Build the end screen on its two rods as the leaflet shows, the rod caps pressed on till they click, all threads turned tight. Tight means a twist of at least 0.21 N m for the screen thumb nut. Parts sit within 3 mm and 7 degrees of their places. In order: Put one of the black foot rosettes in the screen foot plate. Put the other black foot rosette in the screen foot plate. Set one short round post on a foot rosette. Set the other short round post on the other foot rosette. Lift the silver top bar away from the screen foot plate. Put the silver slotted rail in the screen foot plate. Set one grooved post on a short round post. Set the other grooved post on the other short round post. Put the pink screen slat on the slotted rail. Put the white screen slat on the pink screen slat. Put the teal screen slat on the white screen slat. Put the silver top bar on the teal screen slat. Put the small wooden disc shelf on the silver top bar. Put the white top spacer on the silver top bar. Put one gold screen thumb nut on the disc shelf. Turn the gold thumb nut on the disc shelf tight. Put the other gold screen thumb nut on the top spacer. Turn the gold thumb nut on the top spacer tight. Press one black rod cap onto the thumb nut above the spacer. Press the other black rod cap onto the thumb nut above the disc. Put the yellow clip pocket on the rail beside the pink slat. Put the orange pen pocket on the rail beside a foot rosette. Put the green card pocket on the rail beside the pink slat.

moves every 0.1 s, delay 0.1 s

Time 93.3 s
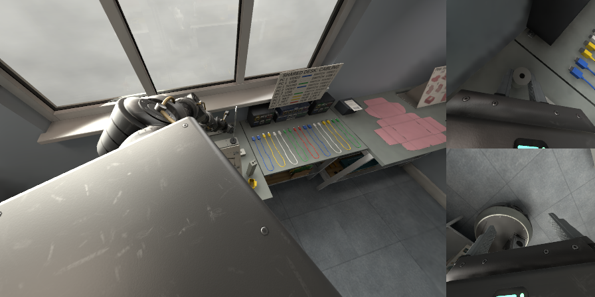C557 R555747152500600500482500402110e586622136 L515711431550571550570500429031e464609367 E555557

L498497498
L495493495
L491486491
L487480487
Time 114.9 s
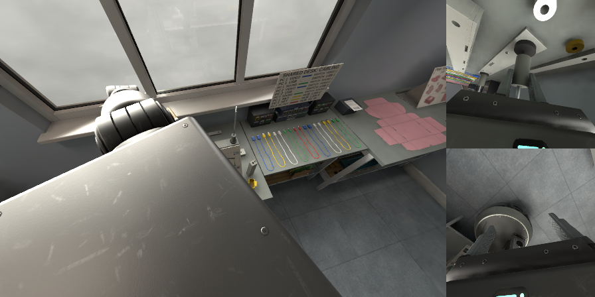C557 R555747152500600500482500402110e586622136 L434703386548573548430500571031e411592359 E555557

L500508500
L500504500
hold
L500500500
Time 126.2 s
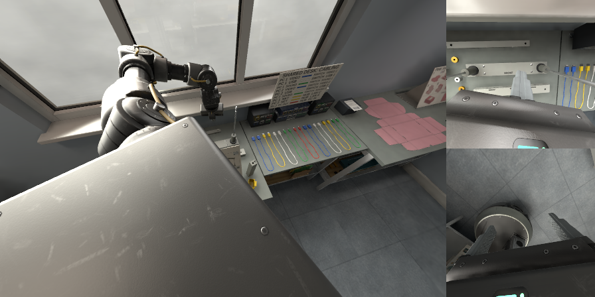C557 R555747152500600500482500402110e585622136 L484659403502595531600499497000e427570375 E555557

L489500528499519498500
L485500529499520498500
L485501527499520498500
L485501526499520498500
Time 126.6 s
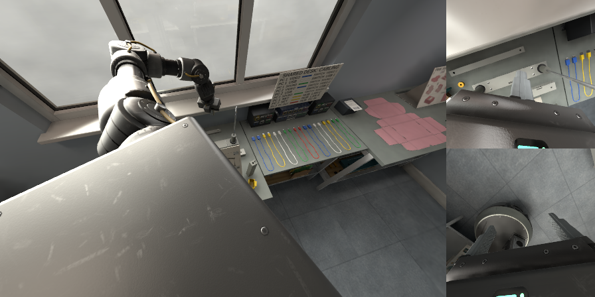C557 R555747152500600500482500402110e586622136 L482659414512596527595497469000e423566374 E555557

L484501524499520498500
L483500523498520498500
L482501521498520498500
L482501519498519499500
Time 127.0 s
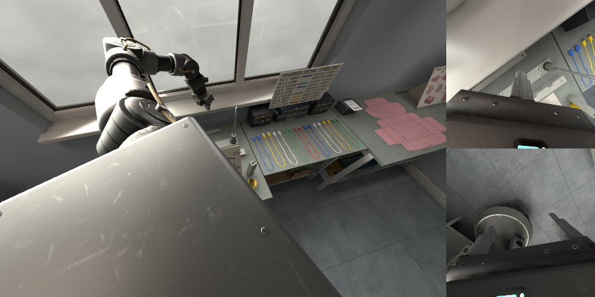C557 R555747152500600500482500402110e585622136 L475659425521596520582494443000e420564373 E555557

L480502519498519499500
L479502518498519499500
L475502515498520500500
L473501511498520500500
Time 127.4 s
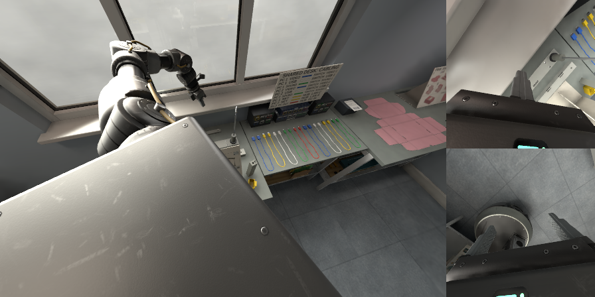C557 R555747152500600500482500402110e586622136 L466660433527596510562490422000e424567375 E555557

L470502505498520500500
L469503497498519500500
L473505493498516500500
L481509492499513500500
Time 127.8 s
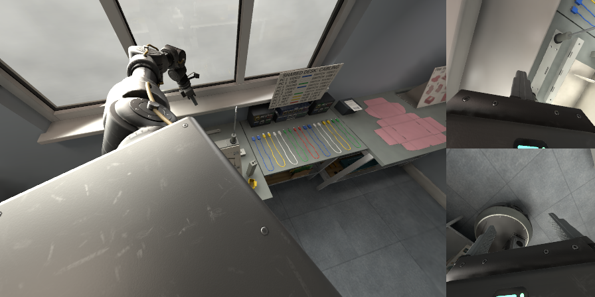C557 R555747151500600500482499402110e585622136 L454661435529596498538487408000e435572378 E555557

L489511494500509500500
L494511497
L498510499
L500510500
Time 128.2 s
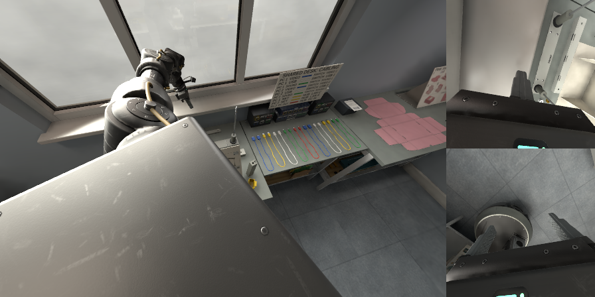C557 R555747152500600500482500402110e585622136 L448665433529595493525486404000e440575379 E555557

L500508500
hold
L500500500
hold
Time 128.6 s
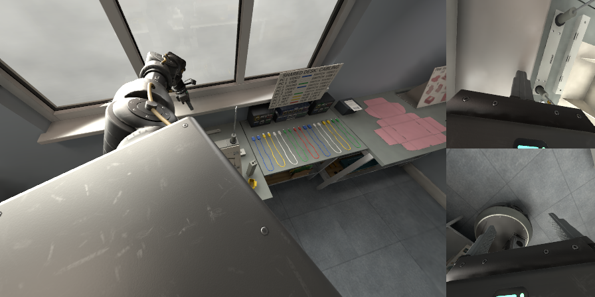C557 R555747152500600500482499402110e585622136 L448668433529595493525486404000e442577379 E555557

hold
L500504491499500502500e484496497
L500501488501501505500e465490492
L500494487504501507500
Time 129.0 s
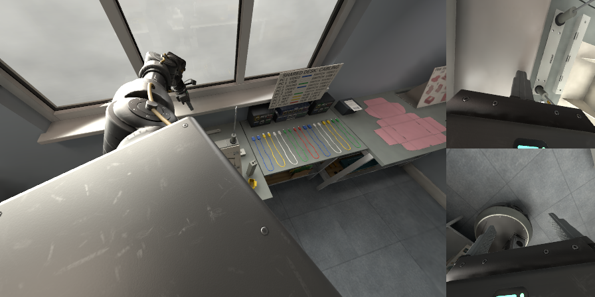C557 R555747152500600500482499402110e585622136 L448669431528596493526485404000e440577378 E555557

L501491484505501508500
L502494482506501509500
L504502481507501509500
L505511480508500509500
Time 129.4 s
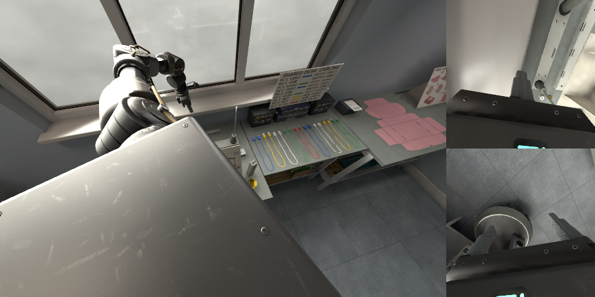C557 R555747152500600500482500402110e586622136 L449667425516599499525495403000e423568374 E555557

L504519478509499511500
L502526481510499513500
L499532488511499513500
L498538493511498513500
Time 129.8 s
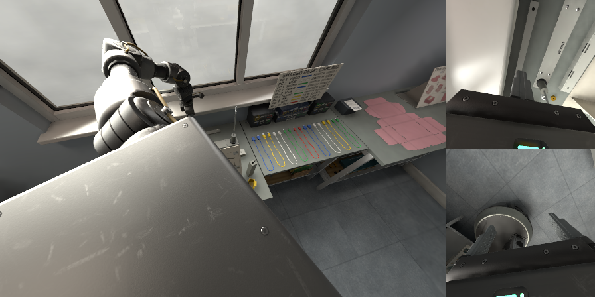C557 R555747152500600500482500402110e586622136 L450674417500599513525513404000e418566372 E555557

L498539496511498513500
L498538497510498512500
L498533499508499509500
L498533501505499505500
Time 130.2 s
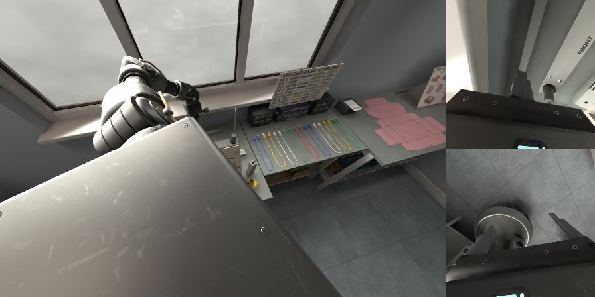C557 R555747152500600500482499402110e585622136 L449690414482594528524532408000e425579372 E555557

L499536503504499502500
L499533503503500501500
L499524502
L500513501
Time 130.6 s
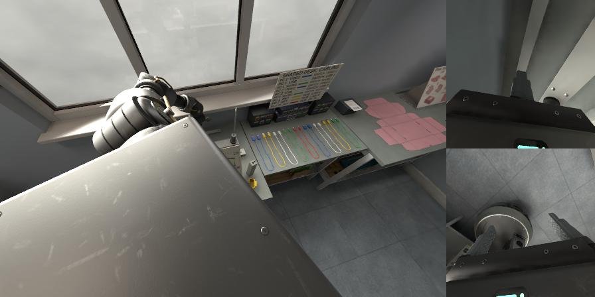C557 R555747152500600500482500402110e586622136 L448704415477591533523538411000e431592370 E555557

L500505500
hold
hold
L500500501
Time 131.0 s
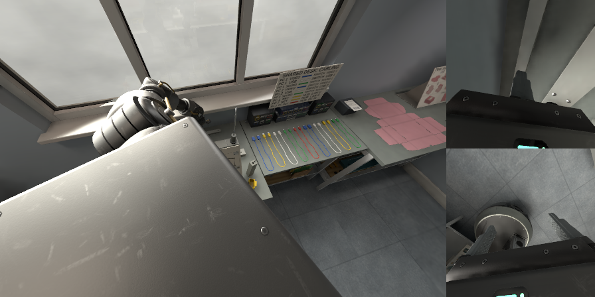C557 R555747152500600500482500402110e586622136 L448708416477591534523539411000e433594370 E555557

L500504503
L499508506
L497513510
L497515513
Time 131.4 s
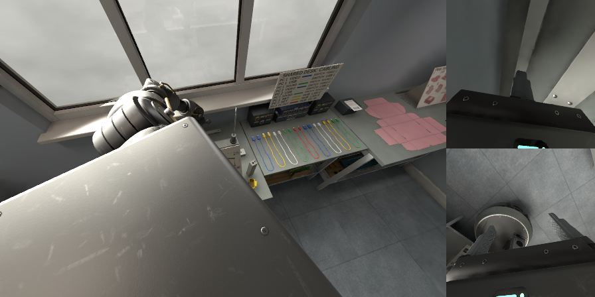C557 R555747152500600500482500402110e586622136 L448709417477591534523539411000e434596369 E555557

L497512515
L496507516
L496505514
L497505511
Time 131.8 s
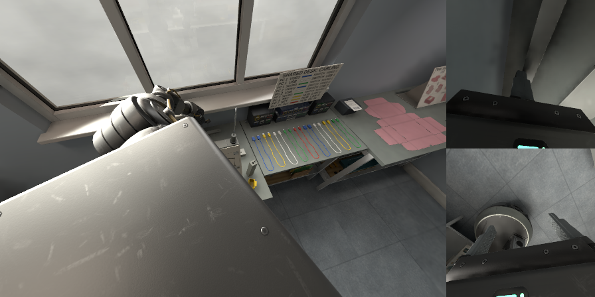C557 R555747152500600500482500402110e585622136 L446715423477591533523539411000e440602368 E555557

L498508507
L498508505
L500506500499500500500
L502502496498500499500
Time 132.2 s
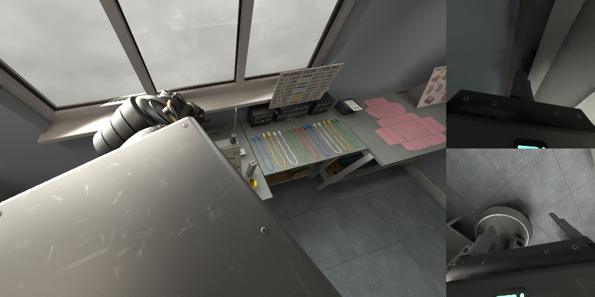C557 R555747152500600500482500402110e586622136 L445718427477591533523539411000e445606367 E555557

L502500493497500499500
L501499493496500499500
L502500492495500499500
L503501492495500499500
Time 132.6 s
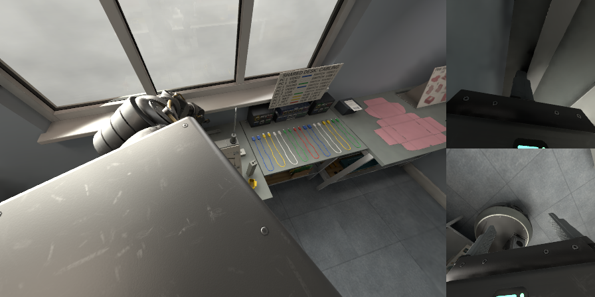C557 R555747152500600500482500402110e586622136 L446718425478593530524535409000e446606367 E555557

L503501492495500499500
L503501491495500498500
L502501492496500498500
L501500493496500499500
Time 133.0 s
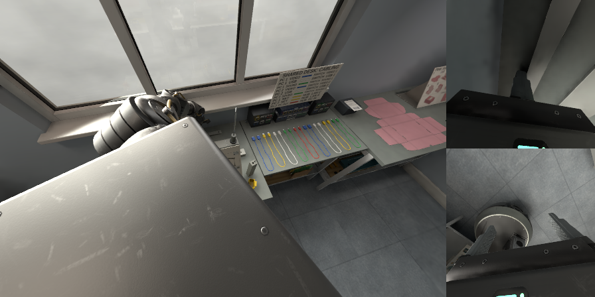C557 R555747152500600500482500402110e585622136 L447718421480595523524528407000e446605367 E555557

L501497495497500498500
L501493498498501497500
L500491499498501497500
L500491499498500497500
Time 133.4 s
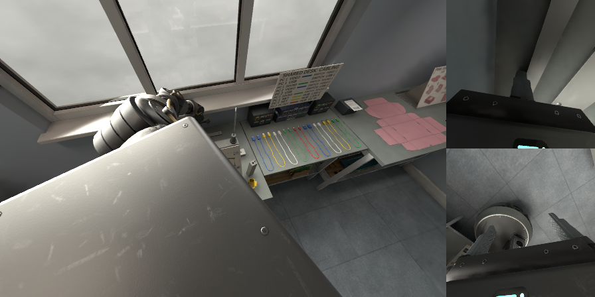C557 R555747152500600500482499402110e585622136 L447717419483597519524523406000e443603368 E555557

L499494500
hold
L501500500
hold
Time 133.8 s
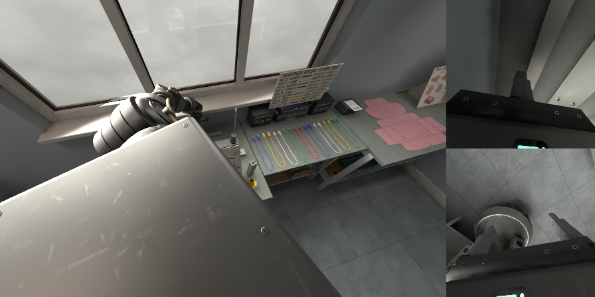C557 R555747152500600500482500402110e586622136 L447715419485597517525521405000e441601369 E555557

L500500499500501500540
L500500498499501499540
L501500496498500497540
L502500494496500496529
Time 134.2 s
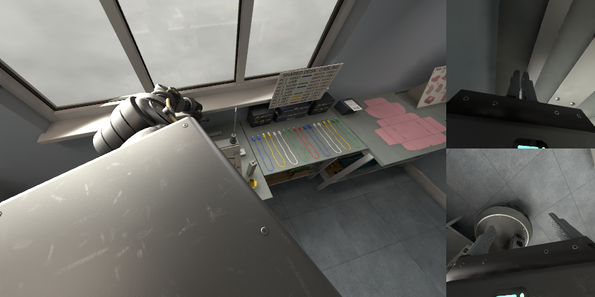C557 R555747152500600500482500402110e586622136 L447715419486598517524520405013e441601369 E555557

L502500492495500495500
L502500491495501494500
L502500490495501494500
L502500492496500495500
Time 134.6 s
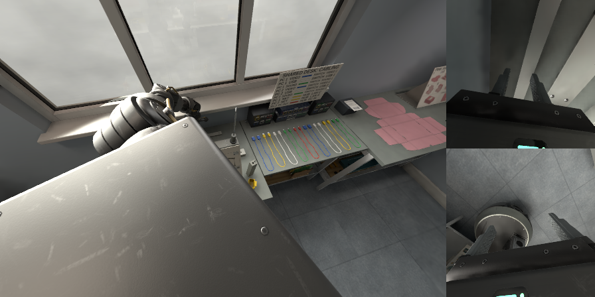C557 R555747152500600500482499402110e585622136 L448715415494599510525511404042e438600369 E555557

L501500494497500496500
hold
hold
hold
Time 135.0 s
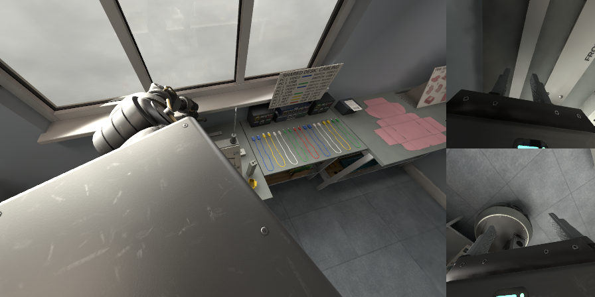C557 R555747152500600500482500402110e586622136 L449715413498600506525507403042e437599369 E555557

L501504500
L501508500
L501510500
L499509500
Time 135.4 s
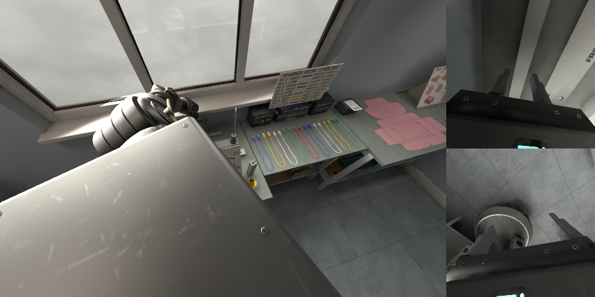C557 R555747152500600500482500402110e586622136 L449717413498600506525507403042e440602368 E555557

L499506500
hold
hold
hold
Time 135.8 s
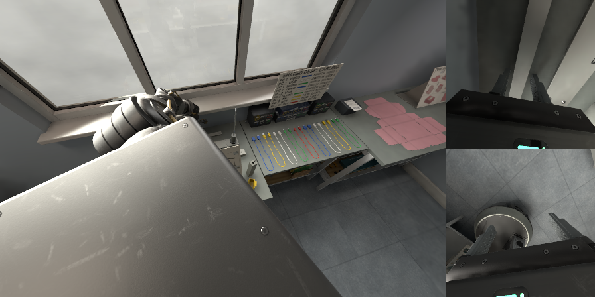C557 R555747152500600500482500402110e586622136 L449719413498600506525507403042e442604367 E555557

L500500500500500500460
L500500500500500500460
L500500500500500500460
L500500500500500500465
hold
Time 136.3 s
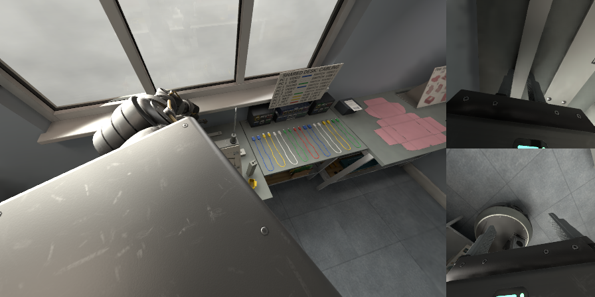C557 R555747152500600500482500402110e586622136 L449719413498600506525507403028e442604367 E555557

hold
L500497499
L501492497
L502485493
L503478487
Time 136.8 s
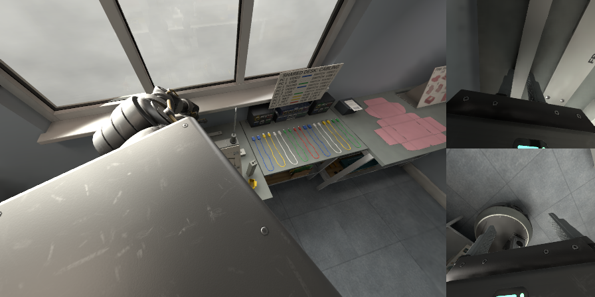C557 R555747151500600499482499402110e585622136 L449717412498600506525507403027e440602367 E555557

L504472485
L503470486499500500500
L503465489
L502457493
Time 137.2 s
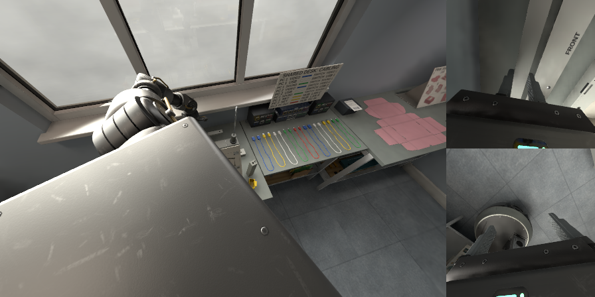C557 R555747152500600500482500402110e586622136 L451706407498600506525507403027e429591370 E555557

L502449497
L501446503499500499500
L499446510
L499448518
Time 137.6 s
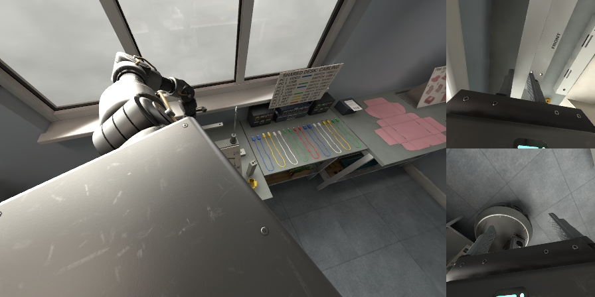C557 R555747152500600500482500402110e586622136 L451682407499600506525506403027e420571372 E555557

L497453526499500500500
L496459534
L495469540
L494482544
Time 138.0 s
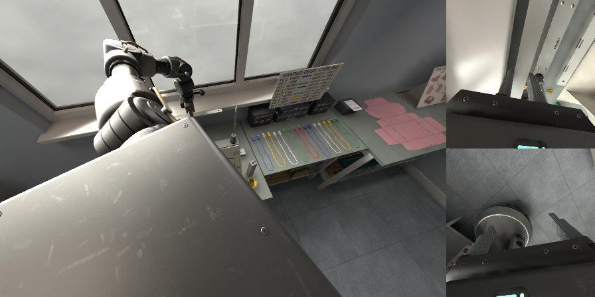C557 R555747152500600500482500402110e586622136 L449665421499600505525505403027e421566373 E555557

L495496539
L497507525500500500500
L498512513
L499511505
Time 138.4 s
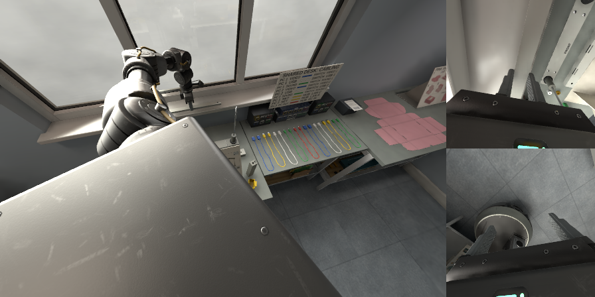C557 R555747151500600499482499402110e585622136 L448666432499600504525504403027e431574376 E555557

L500509500
L500508499
L500506500
L500503500
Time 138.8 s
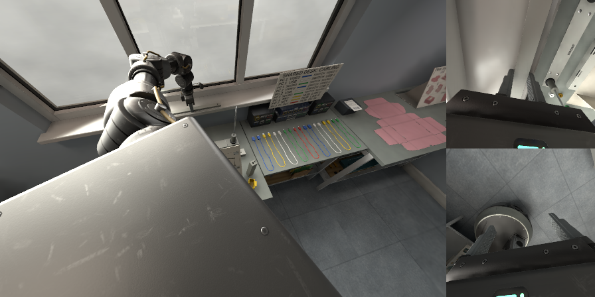C557 R555747152500600500482500402110e586622136 L448669433499600504525505403028e433576376 E555557

hold
hold
L500503500500500500536
hold
hold
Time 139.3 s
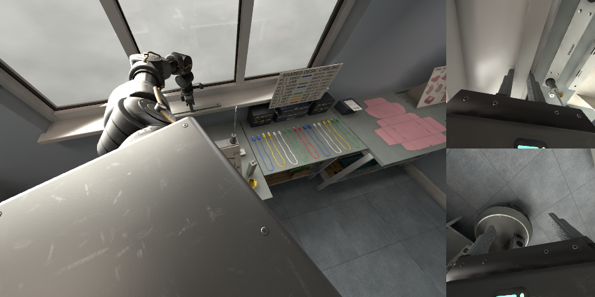C557 R555747152500600500482500402110e585622136 L448669433499600504525505403028e433576377 E555557

hold
hold
hold
L500496500
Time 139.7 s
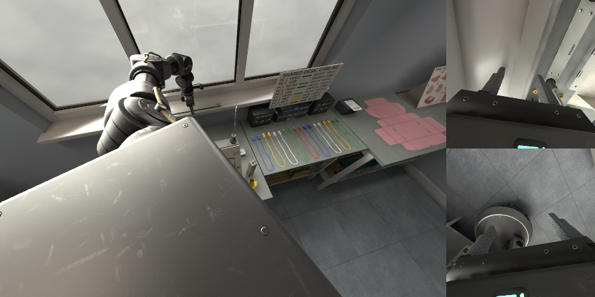C557 R555747152500600500482499402110e586622136 L448670433499600504525504403063e433576376 E555557

L500490500
L501487498500497500500
L503487494499493500500
L506489489499488500500
